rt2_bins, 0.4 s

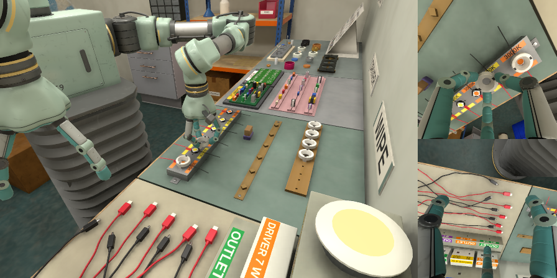R 433 -132 224, 0 0 -100, 0 100 0, 142, tips 0 -82 147, 71 41 147, -71 41 147. L 380 217 71, 1 0 -100, 13 -99 0, 34, tips 0 23 145, 22 -14 146, -22 -13 146. Base. Camera 837 -156 470, -62 55 -56, 69 72 -6

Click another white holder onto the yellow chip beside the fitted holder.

0 128 128 128 128 128 128 0 128 128 128 128 128 128 128 128 128 121 124 123 128 128 128 221 128 128 128 128 129 128 129 128 127 128 128 128
